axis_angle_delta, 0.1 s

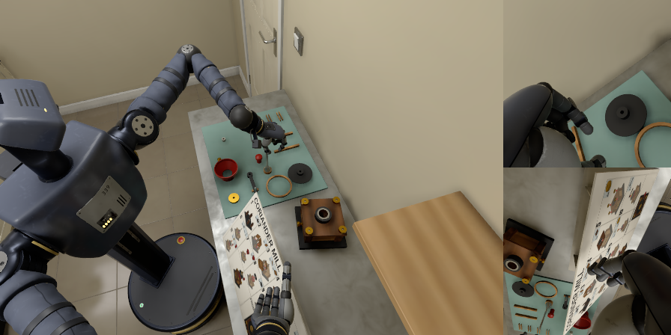R 623 9 375, -24 94 -24, 1 -25 -97, 96, tips 15 -12 123, 21 106 124, 4 106 125, -13 107 122, -28 104 102. L 418 466 205, 0 1 -100, -76 -66 -1, 15, tips 16 -25 123, 16 -66 125, 6 -44 73, -10 -40 65, -21 -39 59. Base. Camera 660 -136 1019, -29 50 -82, 91 41 -7

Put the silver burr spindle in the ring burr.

right position: 0.1 0.0 0.0; rotation: -0.23 -0.06 -0.97 0.1; thumb: 0.0 0.0 0.0; ring: 0.0 0.0 0.0
left position: -3.4 1.9 -1.1; rotation: -0.78 -0.26 0.57 0.8; gripper: 2.1; thumb: -0.1 0.4 0.1; index: -0.1 -0.6 0.1; middle: 0.0 0.0 0.1; ring: -0.1 0.0 0.1; little: 0.1 0.0 0.0
base: 0.0 0.0 0.0
